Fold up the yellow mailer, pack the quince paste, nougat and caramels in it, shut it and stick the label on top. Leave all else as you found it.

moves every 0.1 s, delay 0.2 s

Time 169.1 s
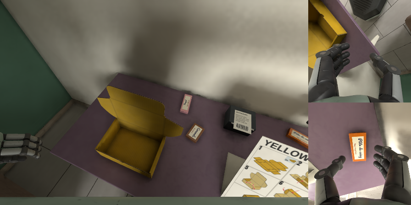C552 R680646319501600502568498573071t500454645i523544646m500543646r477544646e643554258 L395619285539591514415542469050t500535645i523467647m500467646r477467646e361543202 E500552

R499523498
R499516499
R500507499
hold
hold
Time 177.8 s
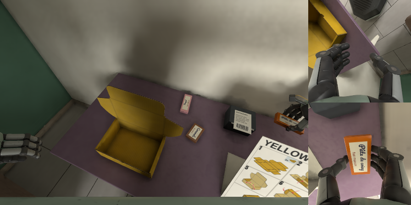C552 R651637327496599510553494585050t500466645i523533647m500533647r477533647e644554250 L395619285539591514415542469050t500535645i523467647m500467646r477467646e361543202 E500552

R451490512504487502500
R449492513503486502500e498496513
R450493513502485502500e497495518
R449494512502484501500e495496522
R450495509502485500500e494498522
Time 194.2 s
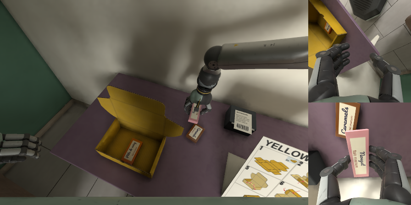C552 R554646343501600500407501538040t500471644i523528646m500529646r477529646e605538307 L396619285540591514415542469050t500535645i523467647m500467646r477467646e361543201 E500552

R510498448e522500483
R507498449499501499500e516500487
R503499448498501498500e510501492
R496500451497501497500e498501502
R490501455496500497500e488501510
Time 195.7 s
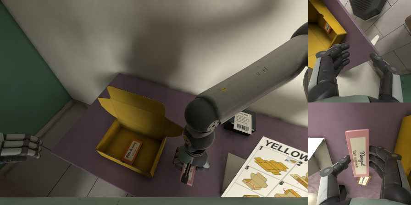C552 R530641284507600495408509538040t500471644i523528646m500529646r477529646e583537317 L396619285540591514415542469050t500535645i523467647m500467646r477467646e361543201 E500552

R462485508503501505500e475488502
R459489512502501504500e473492503
R457494517502500502500e468497504
R456498520e466501504
R454500522e463502502
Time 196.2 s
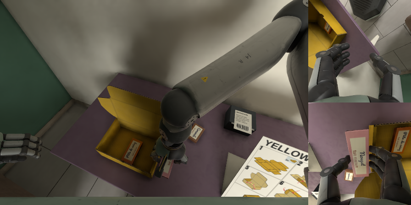C552 R511634289501600499408501539040t500471644i523528646m500529646r477529646e571532318 L396619285540591514415542469050t500535645i523467647m500467646r477467646e361543202 E500552

R455500522e466502501
R456501521e465503499
R457502521e464503497
R466506517
R477510512
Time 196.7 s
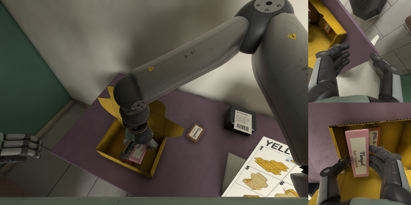C552 R483635303501600500408501539040t500471644i523528646m500529646r477529646e547533318 L396619285540591514415542469050t500535645i523467647m500467646r477467646e362543201 E500552

R490507506
R498502501
hold
hold
R500510499
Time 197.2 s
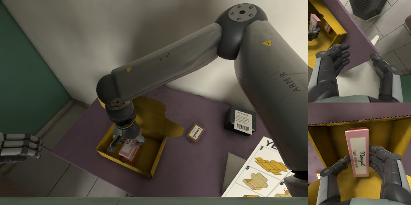C552 R476638306501600500408501539040t500471644i523528646m500529646r477529646e542536318 L396619285540591514415542469050t500535645i523467647m500467646r477467646e362543201 E500552

R500523499
R501533498
R502536499
R502528499
R501516499
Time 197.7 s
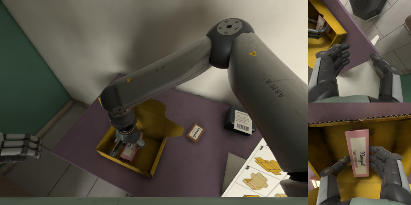C552 R476652306501600500408501539040t500471644i523528646m500529646r477529646e539545319 L396619285540591514415542469050t500535645i523467647m500467646r477467646e362543201 E500552

R501507499
hold
R501499499500500501500
Re498497499
hold
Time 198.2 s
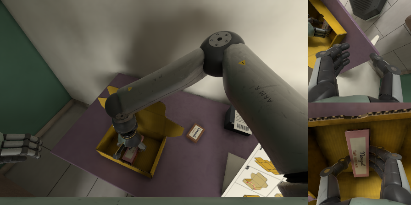C552 R477656306500600500408500539040t500471644i523528646m500529646r477529646e539548319 L396619285540591514415542469050t500535645i523467647m500467646r477467646e362543201 E500552

hold
Rt500511498i500494499m500494499r500494499
Rt500504500i500498500m500498500r500498500
Rt500499500i500501500m500501500r500501500
hold
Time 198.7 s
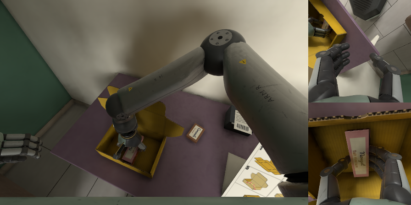C552 R476656306500600500408500539041t500470645i523528646m500529646r477529646e539547319 L396619285540591514415542469050t500535645i523467647m500467646r477467646e362543201 E500552

Ri500501500m500501500r500501500
Rt500500499i500501500m500501500r500501500
Rt500498500i500503500m500503500r500503500
Rt500492500i500507500m500507500r500507500
Rt500491500
Rt500493500i500505500
Rt500497500
hold
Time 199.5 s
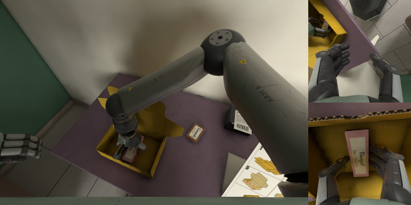C552 R476656306500600500408500539054t500464645i523535646m500535646r477535646e539547319 L396619285540591514415542469050t500535645i523467647m500467646r477467646e362543201 E500552

R501498499
R501487499
R502474499
R505463496
R509459492
R512465489
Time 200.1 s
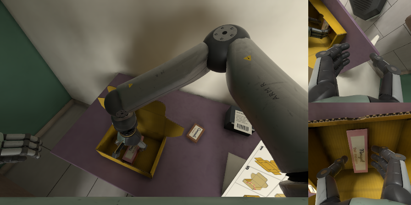C552 R477651306500600500408500539058t500461645i523537646m500537646r477537646e540544319 L396619285540591514415542469050t500535645i523467647m500467646r477467646e362543201 E500552

R512475489e510481498
R508487493e504489498
hold
hold
hold
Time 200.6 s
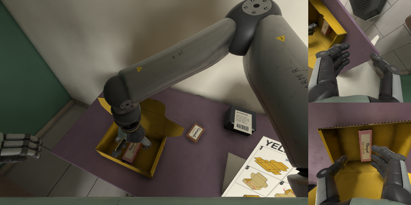C552 R481635302500600500408500539058t500461645i523537646m500537646r477537646e546533318 L396619285540591514415542469050t500535645i523467647m500467646r477467646e362543202 E500552

R513499494t500498500i500502500m500502500r500502500
R526498488t500495500i500506500m500506500r500506500
R537498484t500493500i500508500m500508500r500508500
R544498482
R546498481e534496499
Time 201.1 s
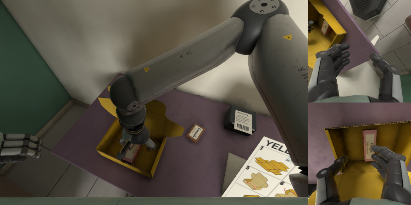C552 R489635298500600500408500538063t500459645i523540646m500540646r477540646e555533319 L396619285540591514415542469050t500535645i523467647m500467646r477467646e362543201 E500552

R547499480e534495497
R547500480500500499500
R546502482499500498500t500499500
R541507487498500497500
R537513491496500496500
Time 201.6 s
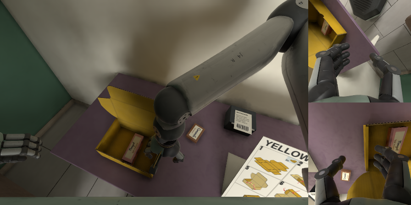C552 R513635288500600500408500538073t500454645i523545646m500545646r477545646e574532318 L396619285540591514415542469050t500535645i523467647m500467646r477467646e362543201 E500552

R534515494496500496500
R534517495496499495500
R533516497496500495500e522510495
R534515501497501496500e528508492
R534511511499503498500e537504486
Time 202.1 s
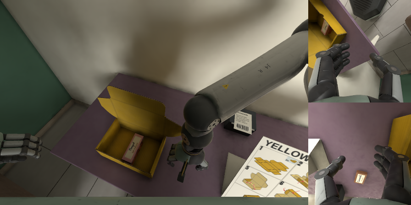C552 R533643284508599493408510538073t500454645i523545646m500545646r477545646e589539315 L396619285540591514415542469050t500535645i523467647m500467646r477467646e361543201 E500552

R534507523501506500500
R531502533503508502500
R527498540504509503500
R522496543505510503500
R516496544505510503500
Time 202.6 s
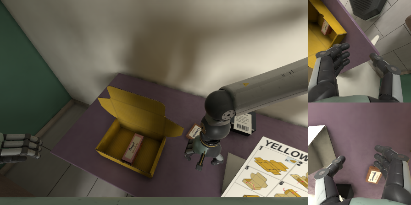C552 R551647296507600493412510547073t500454645i523545646m500545646r477545646e611540303 L396619285540591514415542469050t500535645i523467647m500467646r477467646e361543201 E500552

R505498546504509503500e505497495
R496499546503508503500e493497505
R491499538502506502500
R491499527502504501500
R495500513
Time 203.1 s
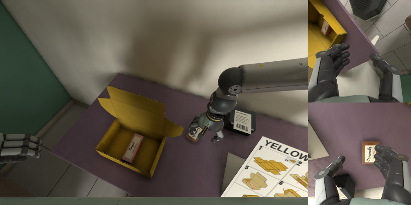C552 R555646321501600499421501561073t500454645i523545646m500545646r477545646e614539301 L395619285540591514415542469050t500535645i523467647m500467646r477467646e361543201 E500552

R499500503
hold
R501499499
R500501499
R500511499500501500500
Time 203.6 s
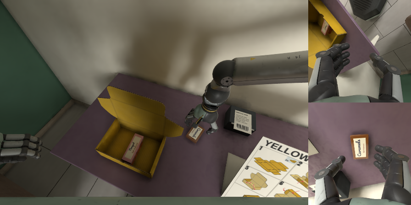C552 R553646327500600500423500563073t500454645i523545646m500545646r477545646e612540302 L396619285540591514415542469050t500535645i523467647m500467646r477467646e361543201 E500552

R500521499
R500525499
R500525499
R500522498e497511504
R501519498e495509504
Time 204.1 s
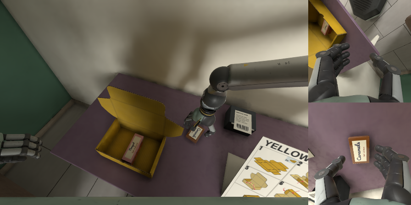C552 R552655327500600500423501564073t500454645i523545646m500545646r477545646e610546304 L396619285540591514415542469050t500535645i523467647m500467646r477467646e361543201 E500552

R501511499
hold
hold
Rt500502500i500498500m500498500r500498500
Rt500506500i500494500m500494500r500494500
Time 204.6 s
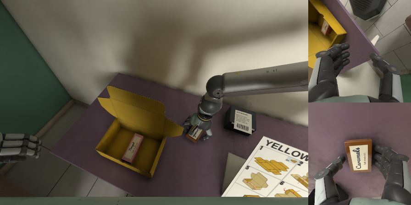C552 R552661327500600500423500564073t500454645i523545646m500545646r477545646e609548305 L396619285540591514415542469050t500535645i523467647m500467646r477467646e361543201 E500552

Rt500509500i500491500m500491500r500491500
Rt500511500i500489500m500489500r500489500
Rt500512500i500489500m500489500r500489500
Rt500503500i500499500m500499500r500499500
Rt500509499i500497500m500497500r500497500
Rt500515497i500494499m500494499r500494499
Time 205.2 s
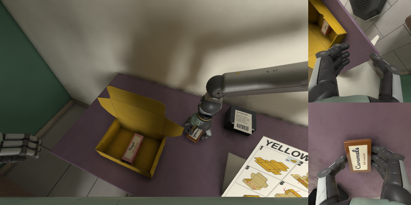C552 R552661327500600500423500564054t500464645i523535647m500535647r477535646e609548305 L396619285540591514415542469050t500535645i523467647m500467646r477467646e361543201 E500552

Rm500493499r500493499
Rt500516497i500491499m500490499r500490499
Ri500490499
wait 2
R501492499
R501484498
R503477495
R505474492
R506477491
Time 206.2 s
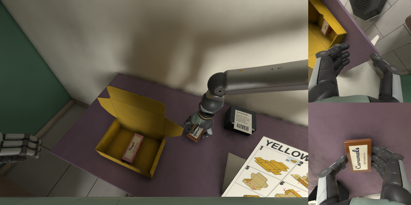C552 R553655326500600500423500564053t500464645i523534647m500534647r477534647e611545304 L396619285540591514415542469050t500535645i523467647m500467646r477467646e361543201 E500552

R505485492
R503492496
hold
R501499499
hold
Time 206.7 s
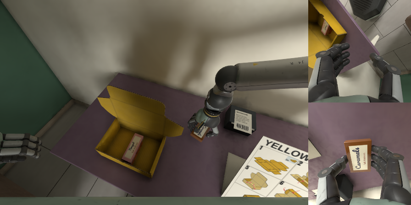C552 R554648323500600500423500564053t500464645i523534647m500534647r477534647e614541301 L396619285540591514415542469050t500535645i523467647m500467646r477467646e361543201 E500552

R501499497
R501498486499497499500e500496500
R501497473498493498500e499495500
R500496460498490497500e498496501
R497496451497489496500e491497506
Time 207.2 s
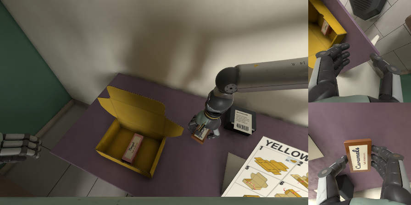C552 R554648317502600498420502560053t500464645i523534647m500534647r477534647e614540300 L396619285540591514415542469050t500535645i523467647m500467646r477467646e361543201 E500552

R491498452496489496500
R486500456495491496500
R481499459495492496500
R476498462496493497500
R472494471498495499500e457497522
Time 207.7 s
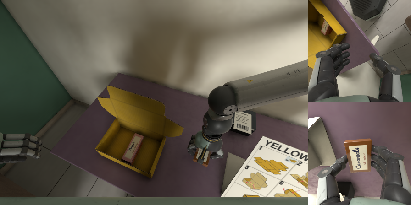C552 R548647293510599493411512543053t500464645i523534647m500534647r477534647e603541308 L396619285540591514415542469050t500535645i523467647m500467646r477467646e361543202 E500552

R468489481500496501500
R466484491502498504500
R466483499503500505500
R466481502504500506500
R465482503504500506500
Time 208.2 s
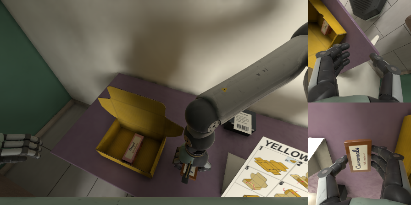C552 R531641284508600494408509538053t500464645i523534647m500534647r477534647e583537317 L396619285540591514415542469050t500535645i523467647m500467646r477467646e361543202 E500552

R462484507503500505500e474486502
R459488511502500503500
R456494516502500502500
R455498519
R453500521
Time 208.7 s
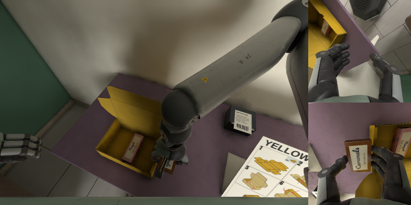C552 R508634290501600500408501538053t500464645i523534647m500534647r477534647e567532319 L396619285540591514415542469050t500535645i523467647m500467646r477467646e362543202 E500552

R453500521
R454501520e462502498
R455502519e462500496
R465506516
R477510511
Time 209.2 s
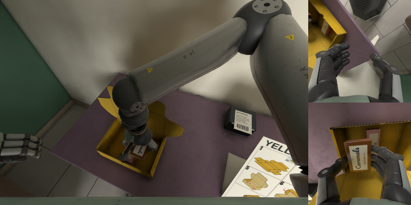C552 R482635301501600500408501538053t500464645i523534647m500534647r477534647e546533318 L396619285540591514415542469050t500535645i523467647m500467646r477467646e362543201 E500552

R490508506
R498502502
hold
hold
hold
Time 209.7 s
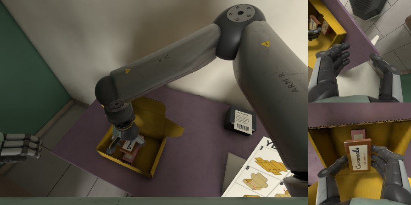C552 R476638305500600500408500538053t500464645i523534647m500534647r477534647e541536318 L396619285540591514415542469050t500535645i523467647m500467646r477467646e362543201 E500552

hold
R501509499
R502519499
R501525498
R501526499
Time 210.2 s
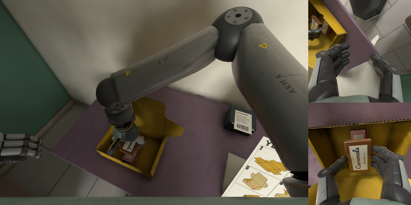C552 R476642305500600500408500538053t500464645i523534647m500534647r477534647e540539318 L396619285540591514415542469050t500535645i523467647m500467646r477467646e362543201 E500552

R501521499
R501512499
R501506499
hold
hold
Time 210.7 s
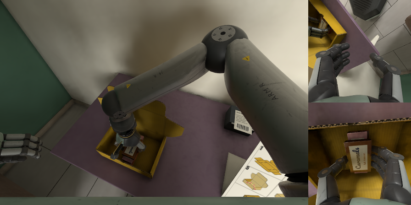C552 R476652305500600500408500538053t500464645i523534647m500534647r477534647e539545319 L396619285540591514415542469050t500535645i523467647m500467646r477467646e362543201 E500552

hold
R501499499
hold
hold
hold
R501499499
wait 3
Rt500511498i500494499m500494499r500494499
Rt500503500i500498500m500498500r500498500
Rt500499500i500501500m500501500r500501500
hold
Ri500501500m500501500r500501500
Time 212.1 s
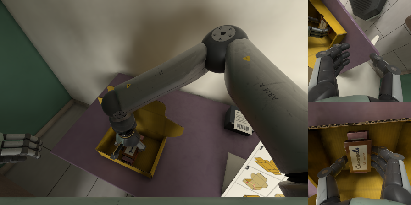C552 R476652305500600500408500538056t500462645i523536647m500536647r477536647e539545319 L396619285540591514415542469050t500535645i523467647m500467646r477467646e362543201 E500552

Rt500499500i500501500m500501500r500501500
Rt500497500i500504500m500504500r500504500
Rt500493500i500507500m500507500r500507500
Rt500492500i500507500m500507500r500507500
Rt500495500
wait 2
R501498499
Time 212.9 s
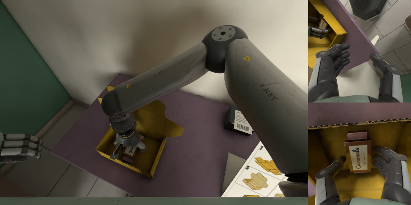C552 R476652305500600500408500538071t500455645i523543647m500543647r477543647e539545319 L396619285540591514415542469050t500535645i523467647m500467646r477467646e362543201 E500552

R501490499
R503480498
R508471496
R512466493
R513472492
R512481493
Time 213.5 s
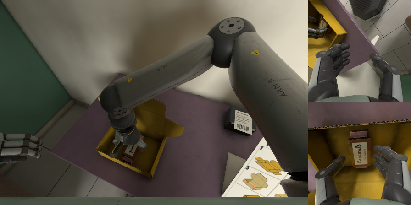C552 R478642304500600500408500538071t500455645i523543647m500543647r477543647e543538319 L396619285540591514415542469050t500535645i523467647m500467646r477467646e362543201 E500552

R506491496
R502497499
hold
hold
B499501499
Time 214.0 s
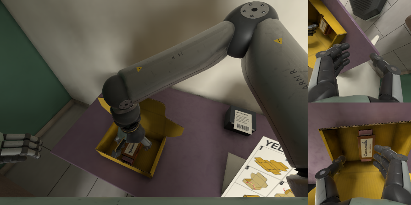C552 R481635302500600500408500538071t500455645i523543647m500543647r477543647e546535319 L396619285540591514415542469050t500535645i523467647m500467646r477467646e362543201 E500552

B496504496
B490511491
B483520484
B476527477
B470534472
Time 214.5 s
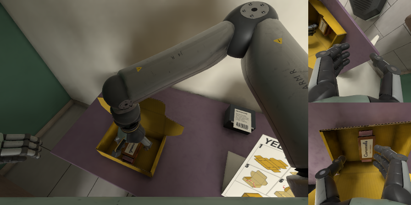C553 R481635301500600500408500538071t500455645i523543647m500543647r477543647e544535316 L395619285539591514415542469050t500535645i523467647m500467646r477467646e359543200 E500552

B466539468
B463544463
B460547461
B458550459
B457552457
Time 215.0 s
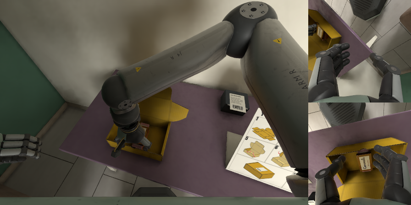C552 R481635302500600500408500538071t500455645i523543647m500543647r477543647e545535316 L396619285540591514415542469050t500535645i523467647m500467646r477467646e359543201 E500552

B457551458
B458549460
B462545463
B464542464
B469536470
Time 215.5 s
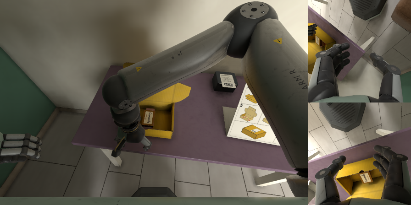C552 R481635302500600500408500538071t500455645i523543647m500543647r477543647e546535316 L396619285540591514415542469050t500535645i523467647m500467646r477467646e359543202 E500552

B473531474
B479524480
B486516487
B492509493
hold
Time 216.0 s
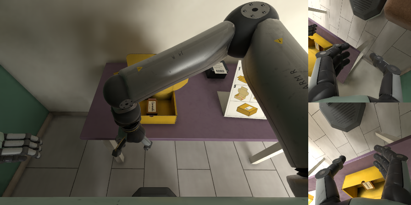C552 R482635302500600500408500538071t500455645i523543647m500543647r477543647e547535319 L397619286540591514415542469050t500535645i523467647m500467646r477467646e362543203 E500552

hold
hold
hold
hold
hold
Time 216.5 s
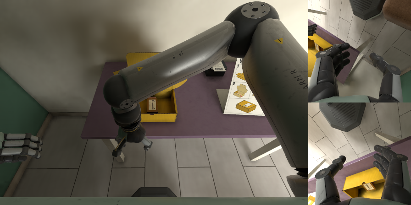C552 R481635302500600500408500538071t500455645i523543647m500543647r477543647e546535318 L396619285539591514415542469050t500535645i523467647m500467646r477467646e361543201 E500552

hold
hold
R510496507502494502500t500502500i500498500m500498500r500498500 L508495509497497498500t500498500i500502500m500501500r500501500
R519492515505487503500t500505500i500495500m500495500r500495500 L515490520493494495500t500494500i500505500m500505500r500505500
R527488523507481504500t500508500i500492500m500492500r500491500 L521487530490492492500t500491500i500509500m500508500r500508500e486503546
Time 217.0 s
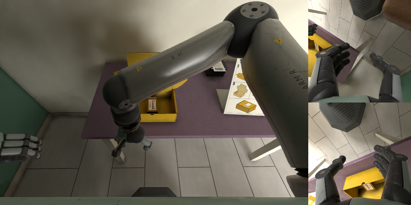C552 R482635302500600500407500537071t500455645i523543647m500543647r477543647e549534319 L396619286540591514415542468050t500535645i523467647m500467646r477467646e361543204 E500552

R531487528508477505500t500511500i500489500m500489500r500489500 L525485536488490491500t500495500i500505500m500510500r500510500
R534486529508476506500t500512500i500488500m500488500r500488500 L527484537487489491500t500494500i500505500m500505500r500505500
R535486529508475506500t500512500i500488500m500488500r500488500 L527483538487489490500t500495500i500504500m500504500r500504500
R534485529509475506500t500512500i500489500m500489500r500489500 L527483537488489490500t500492498i500504499m500502499
R534485529509475506500t500504499i500497499m500498499r500497499e561495480 L527484537488489490500t500498500i500501500m500501500r500501500
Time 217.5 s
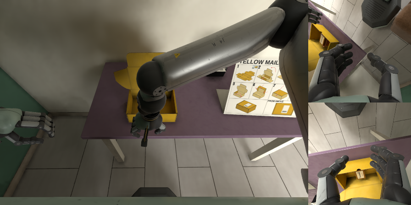C552 R497629316488599512401488498048t500466645i523531647m500531647r477531647e576528316 L408612304552585503430545445034t500528645i523475647m500476646r477476646e355549231 E500552

R534486529508475506500t500501500i500499500m500499500r500499500 L527484537488490491500t500496499i500502500m500501500r500501500
R534486530509475506500t500503500i500498500m500498500r500498500 L527483538487490491500t500490497i500505499m500505499r500505499
R534486530509476506500t500505499i500497500m500497500r500498500 L527484537487489490500t500499500i500501500m500500501r500501500e509505544
R534486530509475506500t500510497i500495499m500495499r500495499 L527484538487489490500t500502500e512499540
R534486531509474506500t500502500i500499500m500498500r500498500e538509472 L526483538488489490500t500505502m500498501e513494537
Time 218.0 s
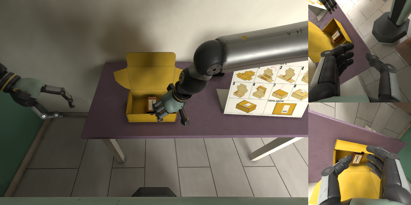C552 R515620333470593519415482451034t500473645i523524647m500524647r477524647e608529302 L423602325567574496451540422022t500519644i523479646m500479646r477479646e358555258 E500552

R534486530509475506500t500503499i500498499m500498499r500498499e529505477 L526483537488489491500e513493533
R534485532509475506500t500498501i500501500m500500501r500501500 L527485537488489490500t500502501e515496532
R534487531509475506500t500498501 L527485537488489490500
R533486531509475506500 L526484537488489490500
R533486531509475505500 L526484536488489490500
